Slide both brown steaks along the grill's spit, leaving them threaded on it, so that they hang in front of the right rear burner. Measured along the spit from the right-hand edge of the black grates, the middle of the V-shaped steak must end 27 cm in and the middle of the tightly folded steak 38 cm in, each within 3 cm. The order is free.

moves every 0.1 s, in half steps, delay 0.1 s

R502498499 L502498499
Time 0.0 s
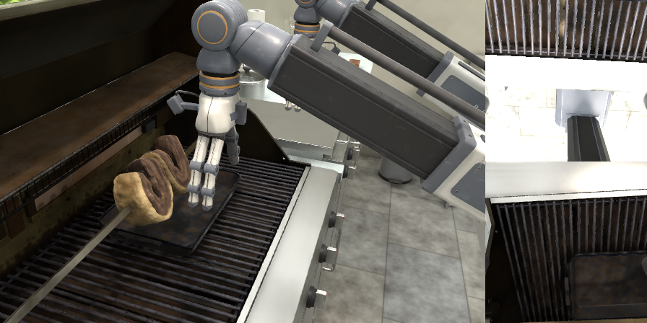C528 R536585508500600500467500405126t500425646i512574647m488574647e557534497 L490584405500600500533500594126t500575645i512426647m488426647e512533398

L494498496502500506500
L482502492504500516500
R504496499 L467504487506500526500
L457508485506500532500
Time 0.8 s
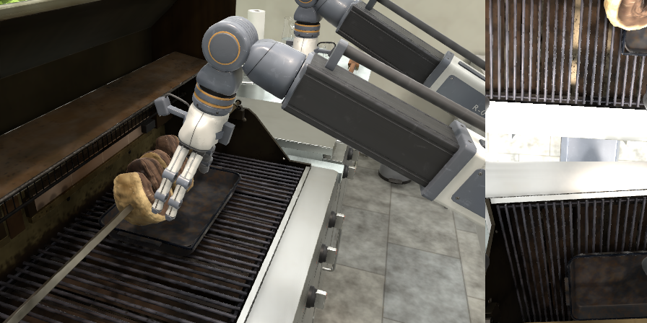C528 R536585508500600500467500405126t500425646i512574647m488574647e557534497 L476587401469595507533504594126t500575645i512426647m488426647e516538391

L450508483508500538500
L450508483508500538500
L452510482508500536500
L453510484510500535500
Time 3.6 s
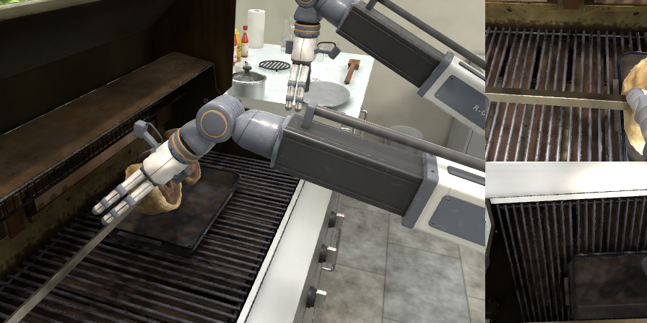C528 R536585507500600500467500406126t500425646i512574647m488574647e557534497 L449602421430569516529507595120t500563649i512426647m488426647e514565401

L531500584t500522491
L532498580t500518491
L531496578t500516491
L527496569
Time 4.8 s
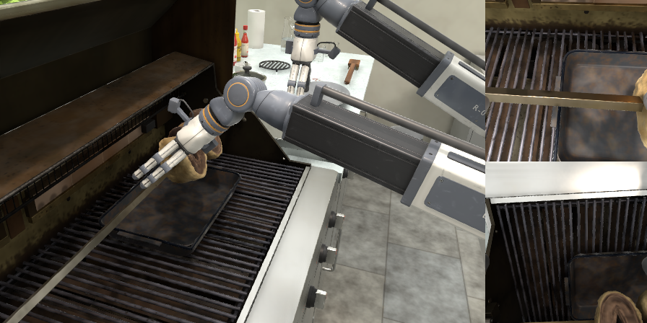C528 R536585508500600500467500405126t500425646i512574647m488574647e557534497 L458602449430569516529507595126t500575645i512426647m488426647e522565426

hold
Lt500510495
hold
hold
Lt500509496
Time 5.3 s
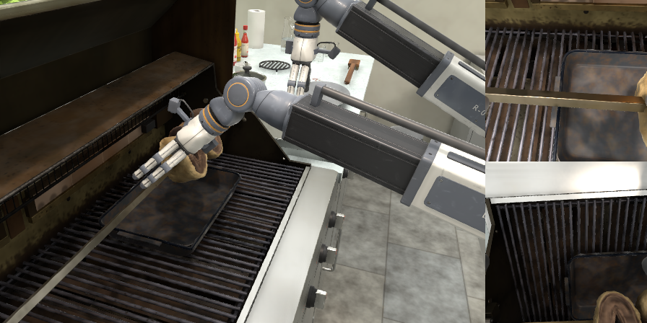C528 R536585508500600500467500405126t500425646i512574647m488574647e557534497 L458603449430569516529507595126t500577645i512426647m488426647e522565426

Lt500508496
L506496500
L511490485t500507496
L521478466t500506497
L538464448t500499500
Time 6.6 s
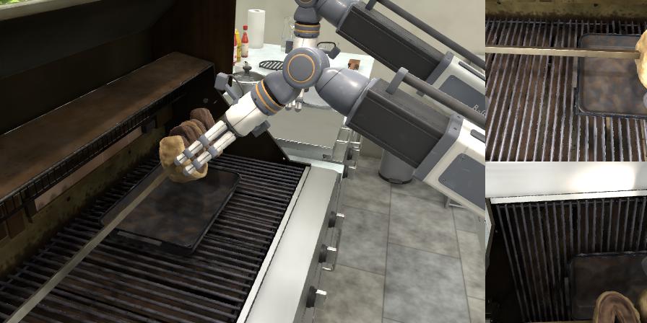C528 R536585508500600500467500405126t500425646i512574647m488574647e556534497 L483584430430569517530507595126t500575646i512426647m488426647e545551409

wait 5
L503496497
hold
L504496499
hold
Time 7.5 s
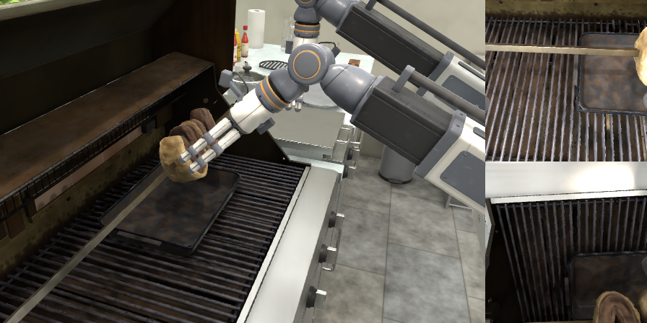C528 R536585508500600500467500405126t500425646i512574647m488574647e557534497 L484583430430570516530508595126t500575646i512426647m488426647e546550408

hold
hold
hold
hold
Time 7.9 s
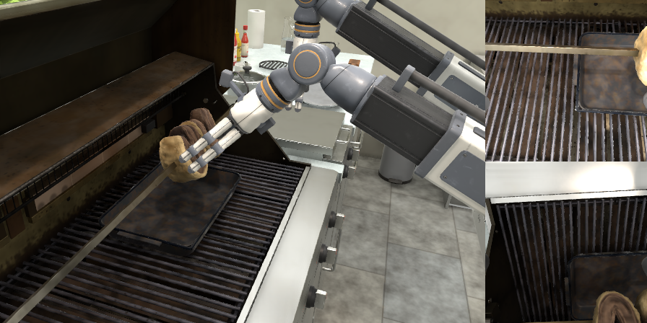C528 R536585508500600500467500405126t500425646i512574647m488574647e557534497 L484582430430570516530508595126t500575646i512426647m488426647e546550408

hold
hold
hold
hold
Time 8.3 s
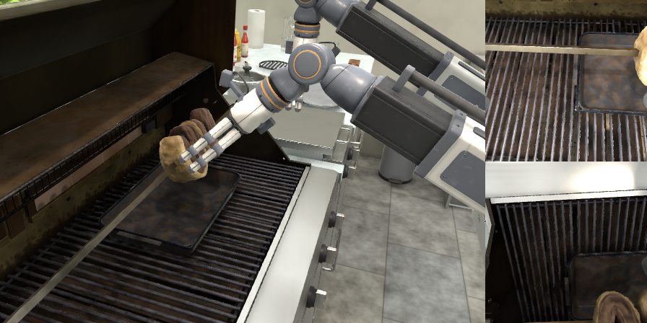C528 R536585508500600500467500405126t500425646i512574647m488574647e557534497 L484582430430570516530508595126t500575646i512426647m488426647e546550408

done
